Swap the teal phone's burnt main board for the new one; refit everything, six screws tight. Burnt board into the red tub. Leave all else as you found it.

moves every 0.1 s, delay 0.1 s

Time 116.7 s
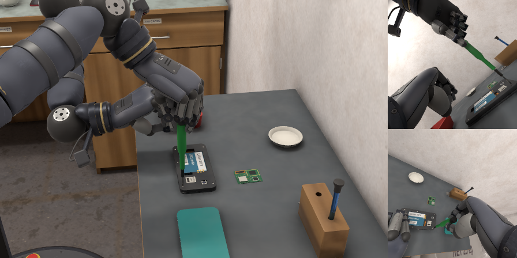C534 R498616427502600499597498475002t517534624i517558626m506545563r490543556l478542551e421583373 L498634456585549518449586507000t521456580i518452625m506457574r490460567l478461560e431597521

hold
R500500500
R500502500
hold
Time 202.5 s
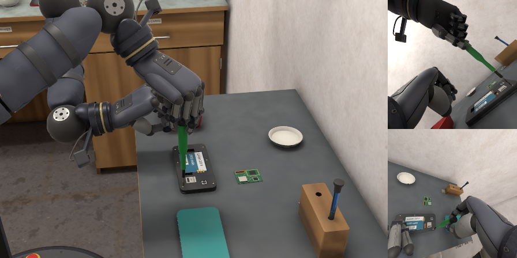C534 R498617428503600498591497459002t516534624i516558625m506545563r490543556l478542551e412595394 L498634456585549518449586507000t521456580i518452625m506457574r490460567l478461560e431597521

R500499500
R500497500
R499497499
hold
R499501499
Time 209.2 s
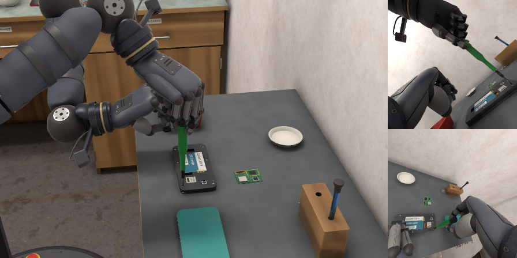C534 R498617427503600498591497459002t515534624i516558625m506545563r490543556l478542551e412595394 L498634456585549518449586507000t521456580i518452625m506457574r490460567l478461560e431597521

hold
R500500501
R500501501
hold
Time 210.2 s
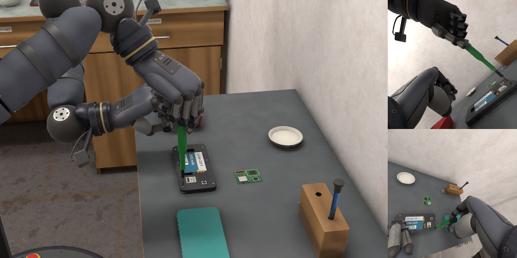C534 R498617427503600498591497459002t515534624i516558625m506545563r490543556l478542551e411595394 L498634456585549518449586507000t521456580i518452625m506457574r490460567l478461560e431597521

hold
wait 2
R499502500
hold
R499503501
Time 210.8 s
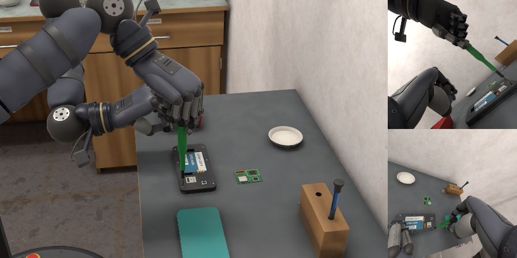C534 R498617427503600498591497459002t515534624i516558625m506545563r490543556l478542551e411595394 L498634456585549518449586507000t521456580i518452625m506457574r490460567l478461560e431597521

R499504501
Re500499497
hold
hold
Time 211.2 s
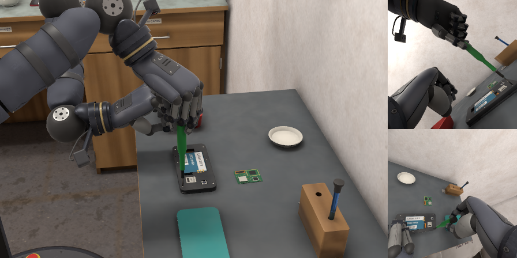C534 R498617428503600498591496459002t515534624i516558625m506545563r490543556l478542551e411595394 L498634456585549518449586507000t521456580i518452625m506457574r490460567l478461560e431597521

hold
R499503500500494500500
R499503500500487500500
R499504499500480501500
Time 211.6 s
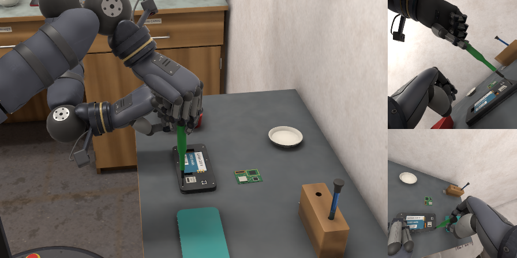C534 R498617428504600498594496467002t516534624i516558625m506545563r490543556l478542551e410594390 L498634456585549518449586507000t521456580i518452625m506457574r490460567l478461560e431597521

R499504499500475501500
R500503499500472501500
R500503500500472500500
R500503500500477500500
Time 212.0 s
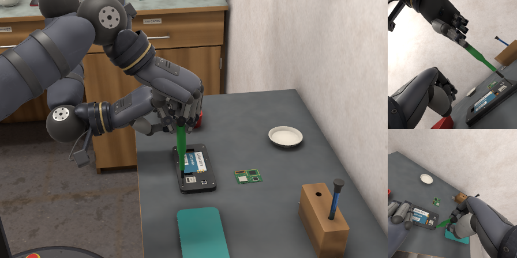C534 R498617428503600499600497500002t516534624i516558625m506545563r490543556l478542551e410589380 L498634456585549518449586507000t521456580i518452625m506457574r490460567l478461560e431597521

R499503500501484501500
R499503500501491501500
hold
hold
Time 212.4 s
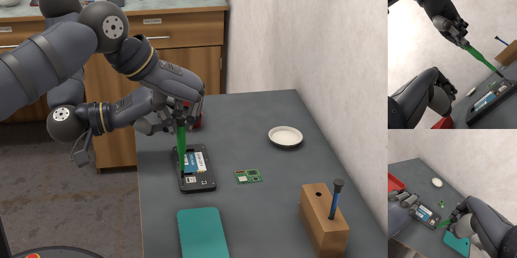C534 R498617428504600500598496520002t516534624i516558625m506545563r490543556l478542551e411584372 L498634456585549518449586507000t521456580i518452625m506457574r490460567l478461560e431597521

hold
R500504499500494500500
R499504499500487500500
R499504499499480501500
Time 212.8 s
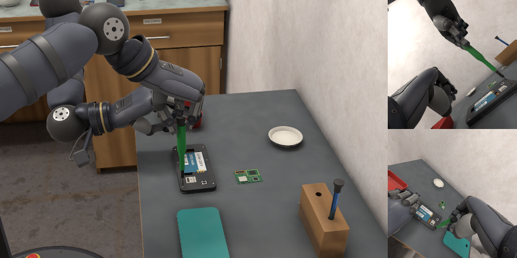C534 R498617428504600501597496526002t516534624i516558625m506545563r490543556l478542551e411583370 L498634456585549518449586507000t521456580i518452625m506457574r490460567l478461560e431597521

R499504500500475501500
R500504500500472501500
R500504499500472501500
R500503498500477500500
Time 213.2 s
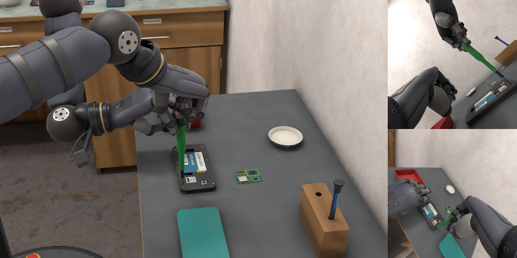C534 R497617428503600501581497559002t516534624i516558625m506545563r490543556l478542551e416575362 L498634456585549518449586507000t521456580i518452625m506457574r490460567l478461560e431597521

R499503499501484500500
R499503500501491501500
hold
hold
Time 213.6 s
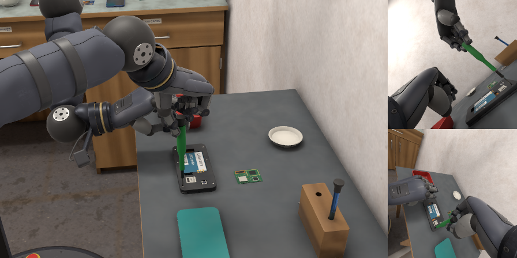C534 R498617428503600503568496574002t516534624i516558625m506545563r490543556l478542551e420570357 L498634456585549518449586507000t521456580i518452625m506457574r490460567l478461560e431597521

R499504500500494500500
R499504499499487500500
R499503499499480500500
R500503499500475501500
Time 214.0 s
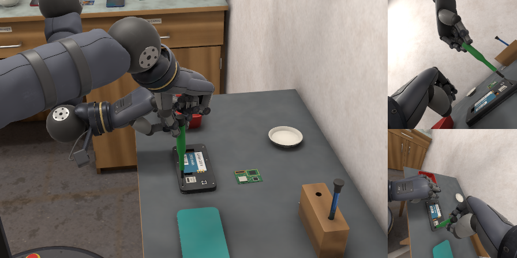C534 R497617428503600502558497582002t516534624i516558625m506545563r490543556l478542551e421568357 L497634456585549518449586507000t521456580i518452625m506457574r490460567l478461560e431597521

R500504499500472501500
R500504500500472501500
R499503500500477501500
R499503500500483500500
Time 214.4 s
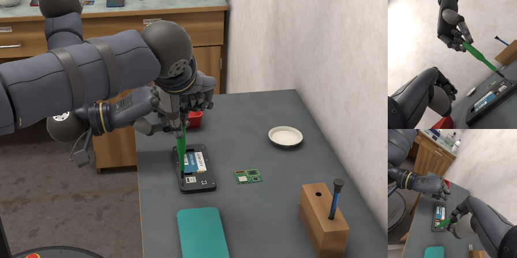C534 R497617428501600503519497598002t516534624i516558625m506545563r490543556l478542551e430566358 L498634456585549518449586507000t521456580i518452625m506457574r490460567l478461560e431597521

R499503500500491500500
hold
R499503499500499501500
hold
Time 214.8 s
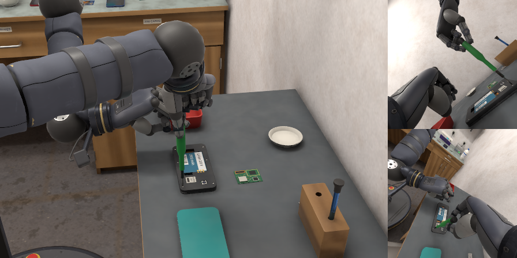C534 R497617428501600503512497599002t516534624i516558625m506545563r490543556l478542551e432566358 L498634456585549518449586507000t521456580i518452625m506457574r490460567l478461560e431597521

hold
R500504500500494500500
R500504500500487500500
R500503500500480500500
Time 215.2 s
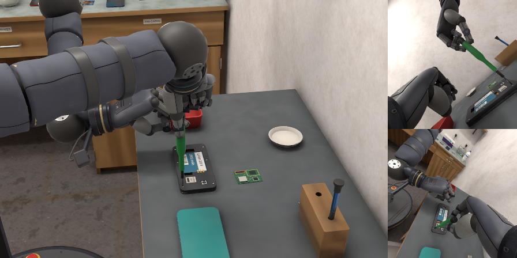C534 R497617428501600504505496600002t516534624i516558625m506545563r490543556l478542551e432566359 L498634456585549518449586507000t521456580i518452625m506457574r490460567l478461560e431597521

R500503500500475501500
R501503499499472501500
R500503500499472500500
R500503500500477500500
